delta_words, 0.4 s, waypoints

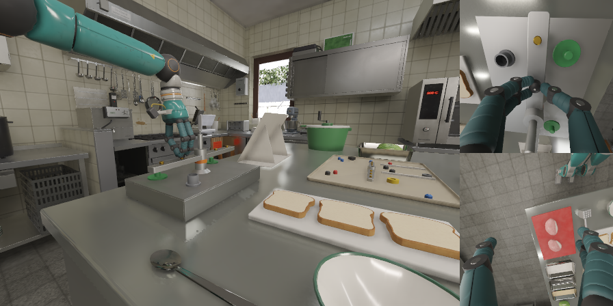R 519 -215 -219, 0 100 0, -71 0 71, 126, tips 0 -75 146, 12 74 147, -12 74 147. L -148 92 552, 11 99 1, -81 8 58, 10, tips 0 14 146, 12 -12 146, -12 -14 146. Base. Head 45 10. Camera 228, 0 17 98, 100 0 0

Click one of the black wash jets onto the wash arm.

R away 1 tipaway 0 L down 10 away 1 tipaway 0 close 10t500483492i500511495m500514495 B500500500
